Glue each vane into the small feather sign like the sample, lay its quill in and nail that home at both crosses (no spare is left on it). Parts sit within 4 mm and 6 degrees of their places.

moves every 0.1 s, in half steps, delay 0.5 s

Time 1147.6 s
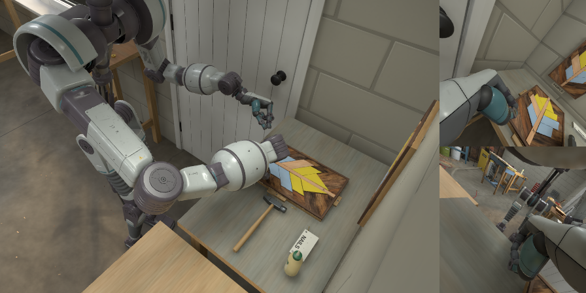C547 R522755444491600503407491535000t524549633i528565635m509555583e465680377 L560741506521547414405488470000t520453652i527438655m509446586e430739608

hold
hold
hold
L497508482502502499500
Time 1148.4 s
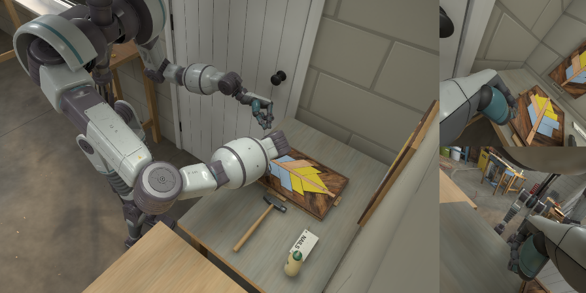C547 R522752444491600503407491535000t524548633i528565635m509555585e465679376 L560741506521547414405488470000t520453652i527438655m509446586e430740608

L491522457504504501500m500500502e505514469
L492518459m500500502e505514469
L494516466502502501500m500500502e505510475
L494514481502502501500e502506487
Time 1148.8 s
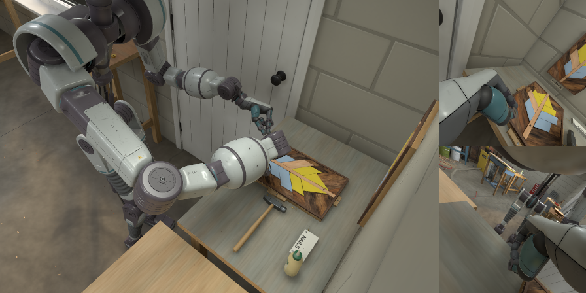C547 R522752444491600503407491535000t524548633i528565635m509555585e465679376 L558745498519549415405488472000t520454652i527438655m509446586e432742602

Lm500500501e503502495
Lm500500501
Lm500500501
hold
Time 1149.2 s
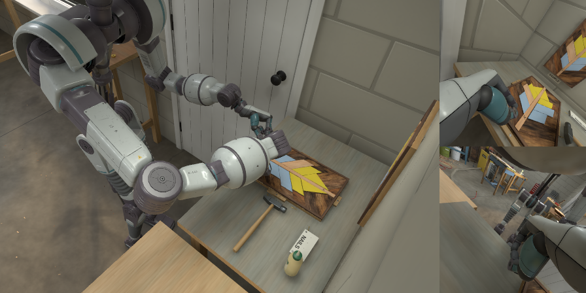C547 R521752444491600503407491535000t524548633i528565635m509555585e465679376 L556750489517551416404488473000t520454652i527437655m509446588e433745596

hold
R502498501499510502500
R506492505497522503500 Lm500500501
R508488506495530504500e496494495
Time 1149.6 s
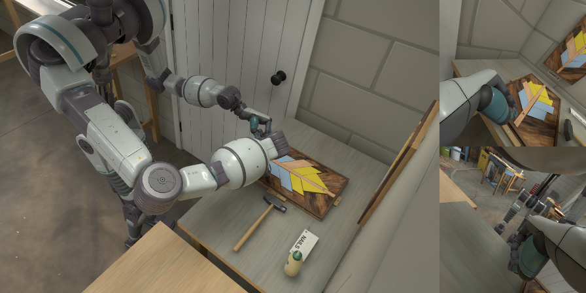C547 R522752444491600503407491535000t524548633i528565635m509555585e465679376 L556750488517551416404489474000t520454652i527437655m509446589e433746596

R509488508493532504500
R511486507493536504500
R511490509493536504500 L500502500
R514484511493536506500
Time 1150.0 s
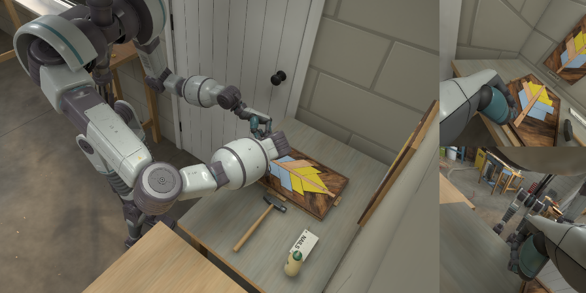C547 R522751444490599503410490542000t524548633i528565635m509555585e465679376 L556750488517551416404489474000t520454652i527437655m509446590e433746596

R516482512493536506500
R515486510492536509500 Lt501498500i500496501
R515488510492534509500e501492496 Li499496501
R516488512495534510500
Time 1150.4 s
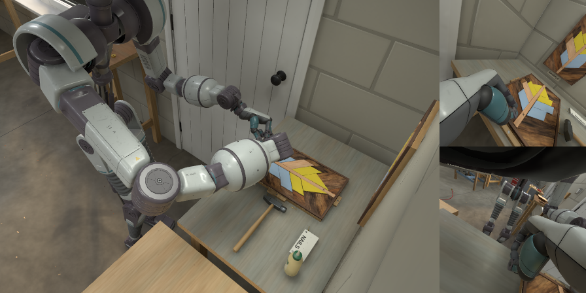C547 R524748446487599500424491564000t524548633i528566636m509555585e463679374 L556750488517551416404489474000t520454652i527437655m509446590e433745596

R516488512495534510500
R516490512495534512500
R518490511495536512500 Lt501498500i500498500
R518492511497536511500
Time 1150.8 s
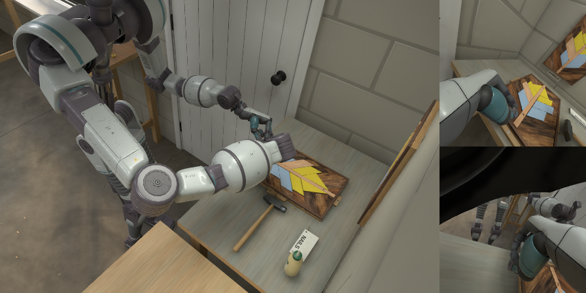C547 R527745449481598498444491582000t524548633i528566636m509555585e463678374 L556750488517551416404489474000t520453653i527437655m509446590e433745596

R518494511497534511500e497498497
R518494511498534513500e499496498
R520492511500534513500
R518498511500534515500
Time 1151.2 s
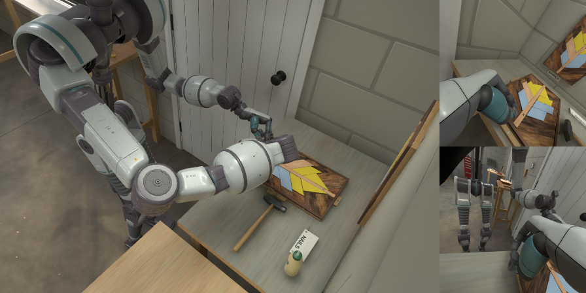C547 R531742451472596499468491594000t524548633i528566636m509555585e463678374 L556750488517551416404489474000t520453653i526436655m509446590e433745596

R518498511500534515500
R520498513502534514500m500500499
R520498511502534514500
R518502511504534513500e489506493 Lm500500501
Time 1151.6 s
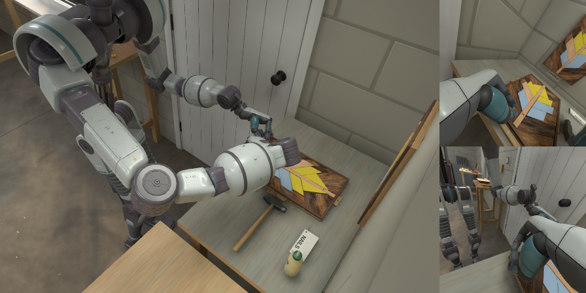C547 R534741454464593506494491599000t524548633i528566636m509555585e463678374 L557750488517551416404489474000t520453653i526437655m509446590e433745596

R518500511504534513500
R518502511506534513500t501503499
R518504511506534515500i501497498m500500499
R518504511508534514500t501504498m500500498
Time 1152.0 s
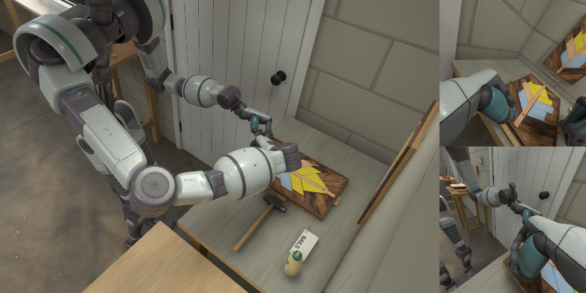C547 R538740457456588516520492598000t524548633i528566636m509555585e461680374 L556750488517551416404489474000t520453653i526437655m509446590e433745596

R520504511508532512500m500500498
R518506511510532512500m500500498
R518506511512534511500e476516490
R516510512512534511500e476516488
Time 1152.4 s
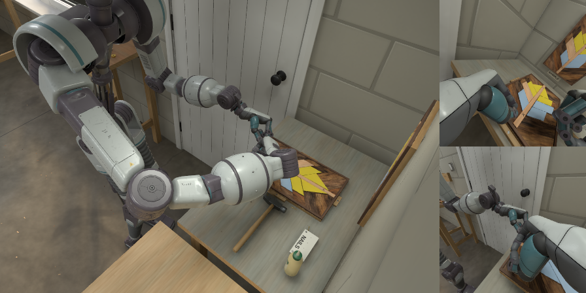C547 R542740460452582531545492589000t524548633i528566636m509555584e459682372 L556750488517551416404489474000t520453653i526437655m509446591e433745596

R516508512512534511500
R516510512512534511500
R516510512515534510500 Lt501499500
R517512514515534508500 Li500496501
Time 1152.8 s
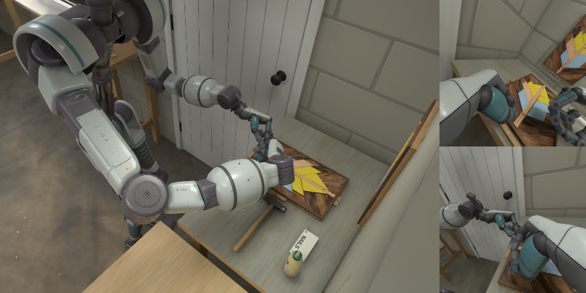C547 R546741464454575548566492575000t524548633i528566635m509555582e455686371 L557750488517551416404489474000t520453653i526437655m509446591e433745596

R517514514515534508500
R519512515517532508500 Lt501498499
R518516518516532506500e473528502
R516514518518534503500e471528500
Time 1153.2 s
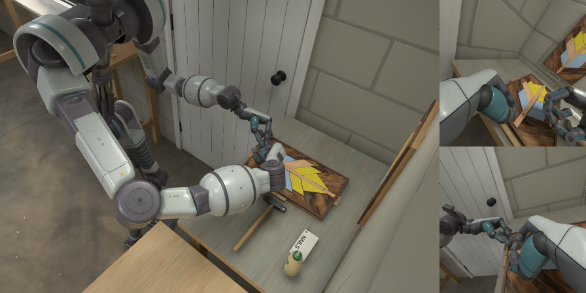C547 R550742467462566565583492556000t524548633i528566635m509555581e449691369 L557750488517551416404489474000t520453653i526437655m509446591e433745596

R515512514518534503500e465532502 Li499498501
R512514513518532503500e464536506
R510512514518532503500 Lt501498500m500500499
R509510510515526502500
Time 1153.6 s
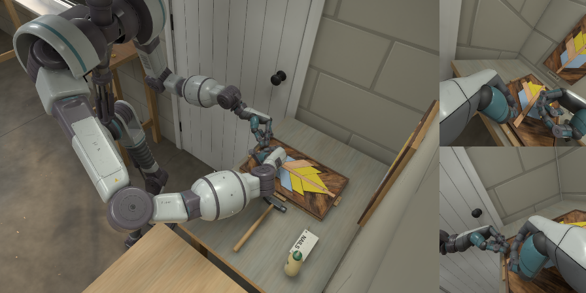C547 R555745471476556579594493534000t524548633i528566635m509555581e444697370 L556750488517551416404489474000t520453653i527436655m509446591e433745596

R507508508511520501500
R504506505t501503499 Li500501500
Rt501502499i500498499m500500501 Lt501499500
Rm500500502 Lt501498500
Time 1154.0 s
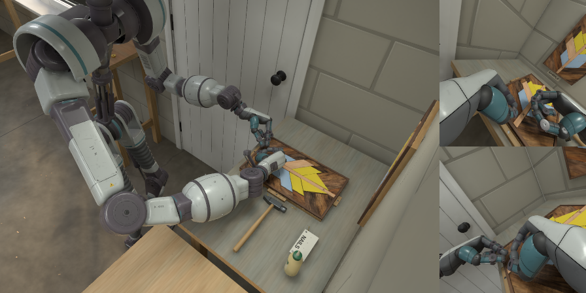C547 R559747474495544590599493510000t524548633i528566635m509555581e437704370 L556750488517551416404489474000t520452652i526434655m509446591e433745596

Rm500500503 Li500502499
hold
R501506502 L501504496499496504500
R500514506 L500508492500490508500
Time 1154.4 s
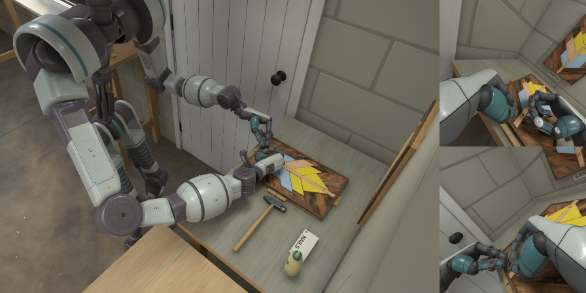C547 R560748476502540592600493500000t524548633i528566635m509555582e435707372 L557750488517551416404489474000t520452653i526434656m509446590e433745596

R500520506 L501508489502486512500
R499518504 L500508487502486512500
R499512502 L502510487500486513500
L501512489500486513500
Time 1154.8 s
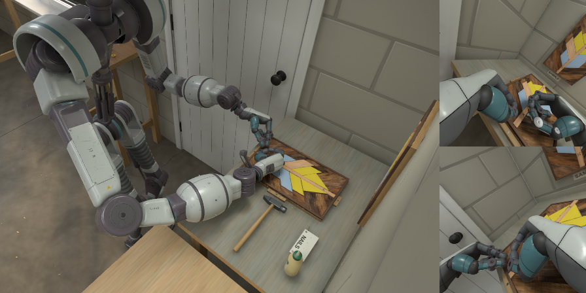C547 R560748476502540592600493501000t524548633i528566635m509555584e435707372 L557750488517551416405487473000t521451653i525434655m509446590e433746594

L502508491501488510500e498510465
L502506493502490508500e508504483
L501504496502494506500t501498500i500503500
hold
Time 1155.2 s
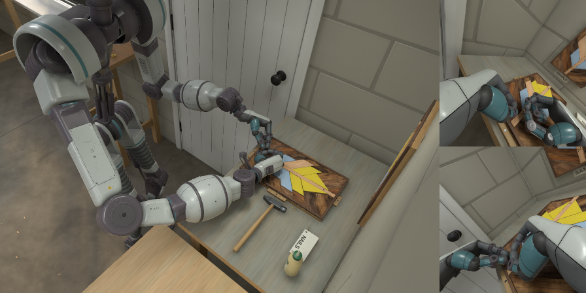C547 R560752477502540592600493501000t524548633i528566635m509555584e434710374 L557752486521553418409479464000t521451653i525434655m509446590e429750583

hold
hold
R502500499 L503502495502500499500
R504504499 L503502491504500501500
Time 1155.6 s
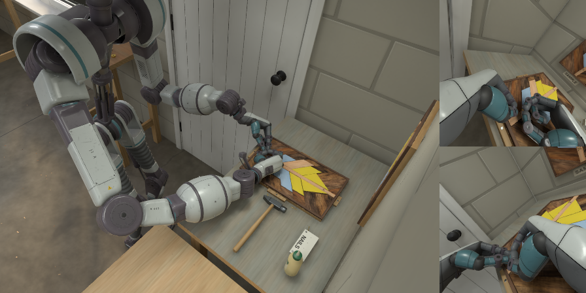C547 R560752477502540592600493501000t524548633i528566635m509555584e434710374 L557753484523555420414474457000t521451653i525434655m508446590e430751578

L503502491504500501500
R502504499 L504502493504500501500
L502500493
R500502500 L502502493502500501500i500502500
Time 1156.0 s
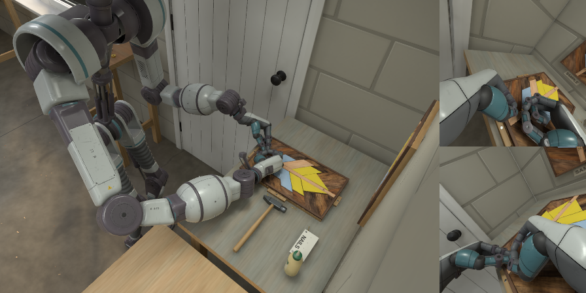C547 R560752477502540592600493501000t524548633i528566635m509555584e434710374 L557754484523556420414474457000t520451653i525434655m508446590e430751577

L500502494t501500500
hold
Lt501501500i501501500
Lm500500501
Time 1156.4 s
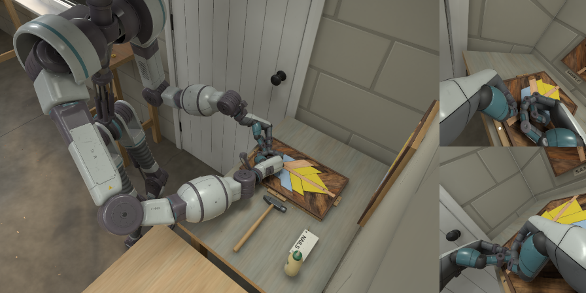C547 R560752477502540592600493501000t524548633i528566635m509555584e434711375 L558754483523558422414475456000t520450653i525434655m508446590e432752576

hold
hold
hold
R500502500 L497500497m500500499
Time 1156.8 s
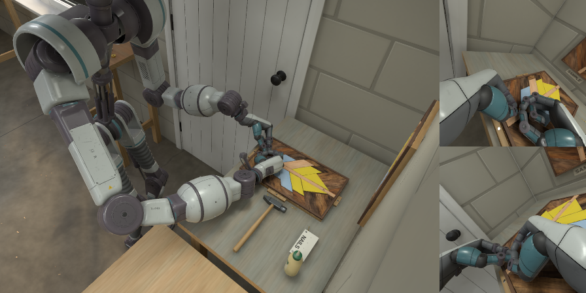C547 R560753477502540592600493501000t524548633i528566635m509555584e434711375 L558754483523559423414475456000t521450653i525434655m508446590e432752575

L495500497
hold
Rt500502499m500500501
R500500500
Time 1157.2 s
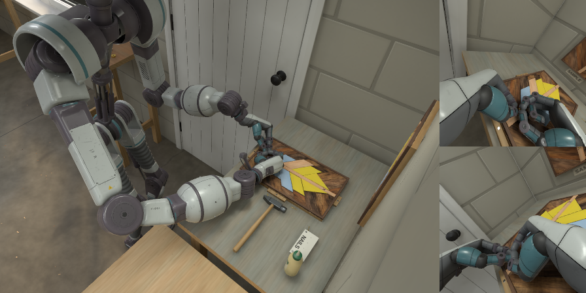C547 R560753477502540592600493501000t524548633i528566635m509555584e434711375 L558754482523559422414475456000t521450653i526434656m508446591e432752575

hold
R500496500
R501492498
R501492498
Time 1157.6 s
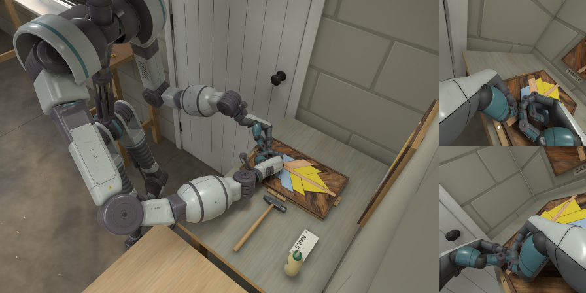C547 R560753477502540592600493501000t524548633i528565635m509555585e434711375 L558754482523559423414475456000t521450653i526433656m508446590e432752575

hold
hold
R499486498504498501500
R501474496509496502500 Lt500501500
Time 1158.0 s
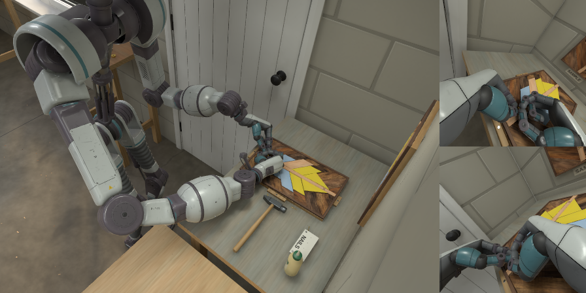C547 R560752477502540592600493501000t524548633i528565635m509555585e435710375 L558754482523559422414475456000t521450653i526433656m508446590e432752575

R503470495516492504500e498516513
R503472495525486505500e499532532
R503478495531484505500i500498499e502540543
R505482496531484505500m500500499e507536544
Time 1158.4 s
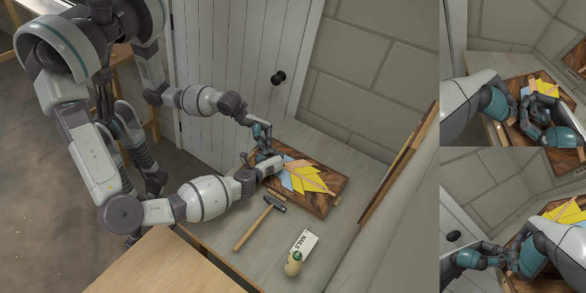C547 R560751477502539592600493501000t524548633i528565635m509555585e434710375 L558754482523559422414475456000t521450653i526433656m508446590e432752575

R502490499520490503500t501503499i501497499e507522529
R500496500m500500498
R499498498502500499500m500500498
Rt500502499i500498499
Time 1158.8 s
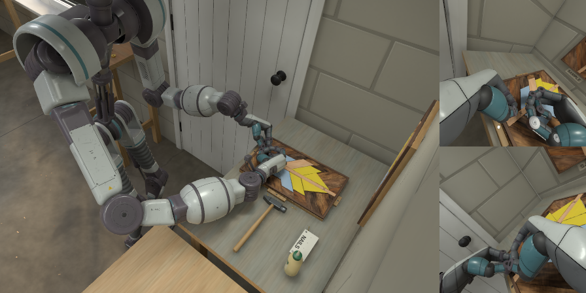C547 R560744476492524597600496509000t524548633i528565635m509555585e434715380 L558754482523559423414475456000t521450652i526433656m508446590e432752575

R498500499500500500500m500500501
R492498488491498497500 L499498502
R484498475481496493500 L499496504
R478494461474496489500m500500501 L498492507
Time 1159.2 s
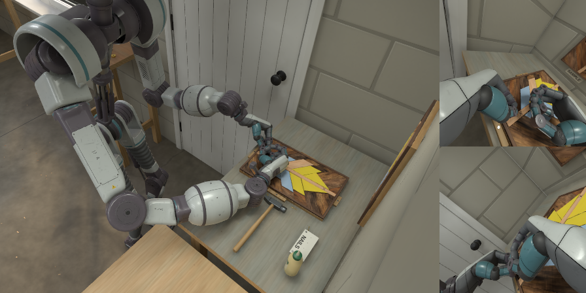C547 R560742476488515598599496513000t524549633i528565635m509555583e435718384 L558754482523559422414475456000t521450652i526434656m508446590e432752575

R470496457469494488500 L498494507t500499500
R470494455467492487500e488440437 L500496506
R470498457465492487500
R472498454465492487500
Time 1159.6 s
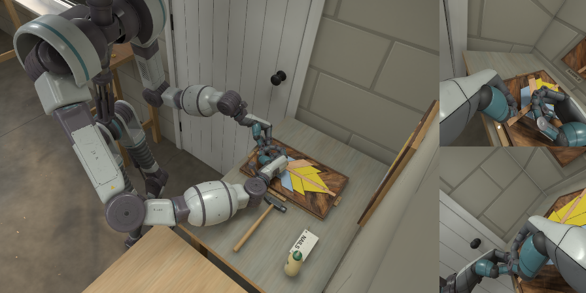C547 R559742473487522597599495515000t524549633i528565635m509555584e434716380 L558754483523559422414475456000t521451653i526434656m508446590e432752575

R467500453467492487500t501503499i501497499m500500499 Lt501498500i500502499
R467500453467492487500m500500498
R467502453467492487500i500497498m500500497
R468502455467492487500t500504499e483438457
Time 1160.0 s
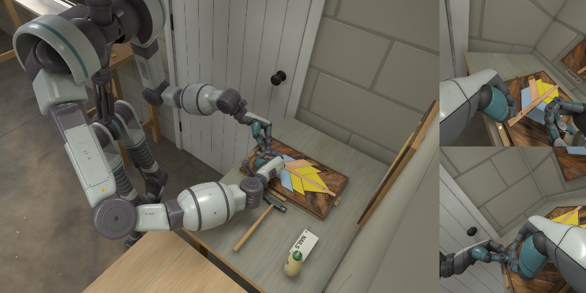C547 R553742463486545588597489521000t524549633i528565635m509555585e431704368 L557753484523559422414475456000t521451653i526434656m508446590e432752576

R467506458465492487500e484438459 Lt501498500i500503500
R471506459465492487500m500501499e483444465 Li500503500
R470512463467492489500e483452472
R473512464467494487500 Li500503499
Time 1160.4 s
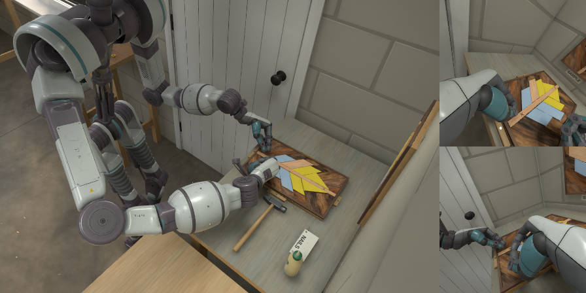C547 R546743453488566574595485529000t524549633i528564636m509555583e427693358 L557753484523559422414475456000t521451653i526434655m508446590e432752576

R473514466467494487500 Li500501500m500500501
R476518469465492487500
R480518475466492489500 Lm500500502
R484518482467492489500
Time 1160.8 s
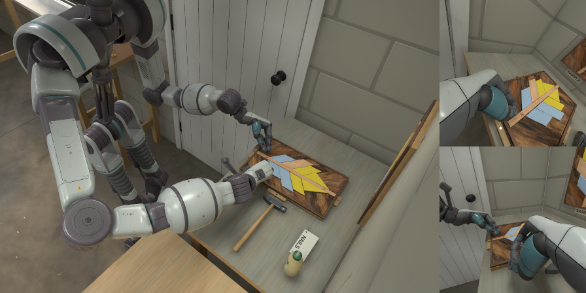C547 R540746443492584554591484538000t524549633i528565636m509556581e423681350 L558753484523559422414475456000t521451654i526434655m508446590e432752576

R486522488467492487500 Lt501497499i500503499
R489524491467494487500
R492522494472494490500 Lm500500499
R495520497479496494500 Li500502499
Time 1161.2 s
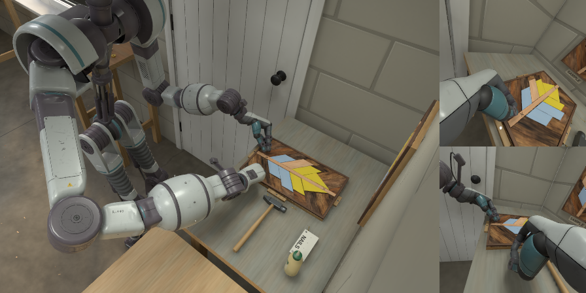C547 R535750435499595532588486546000t524549633i528565636m509556581e420674346 L557753484523559422414475456000t521451654i526434656m508446591e432752576

R497516497488498495500
R497516497 Lm500500499
R497520497e502502501
R498522499
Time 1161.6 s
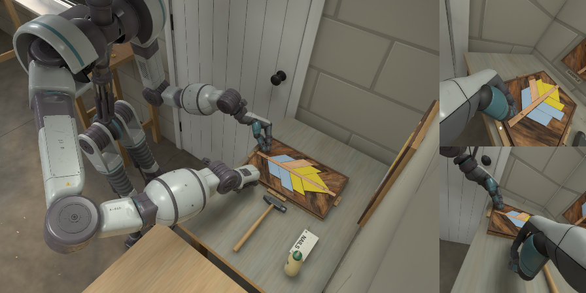C547 R533755432507599510584489553000t524549633i528565636m509556581e420674346 L557753484523559422414475456000t521450653i525434655m508446592e432752576

R500520500
hold
R500504500
hold
